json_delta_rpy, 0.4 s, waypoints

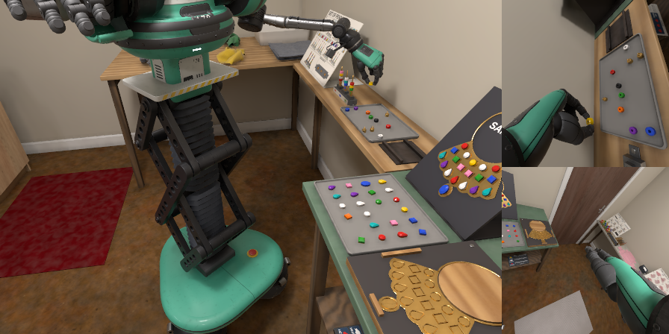R 342 -377 1263, 0 0 -100, 100 0 0, 30, tips 55 104 74, 27 143 97, 5 153 102, -18 145 97, -40 123 85. L 252 613 921, 1 42 -91, -100 1 0, 4, tips 15 -33 125, 16 -61 126, 7 -44 70, -10 -41 62, -21 -40 56. Base. Camera 799 -507 1334, -62 57 -55, 70 72 -4

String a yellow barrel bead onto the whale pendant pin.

{"right": {"position": {"x": 0.1, "y": -0.1, "z": -0.1}, "index": {"index_x": 0.1, "index_y": 0.1, "index_z": -0.1}, "middle": {"middle_x": 0.0, "middle_y": 0.1, "middle_z": -0.8}, "ring": {"ring_x": -0.2, "ring_y": -0.2, "ring_z": 0.4}, "little": {"little_x": -0.1, "little_y": 0.0, "little_z": 0.0}}, "left": {"position": {"x": -120.8, "y": 59.5, "z": 22.4}, "rotation": {"roll": 0.1, "pitch": 0.1, "yaw": -18.7}, "grip": 0.00, "thumb": {"thumb_x": 0.6, "thumb_y": -4.1, "thumb_z": -1.0}, "index": {"index_x": 0.6, "index_y": 4.4, "index_z": -1.2}, "middle": {"middle_x": -0.1, "middle_y": 0.2, "middle_z": 0.6}, "ring": {"ring_x": -0.1, "ring_y": -0.1, "ring_z": -0.3}, "little": {"little_x": 0.3, "little_y": 0.0, "little_z": 0.0}}}
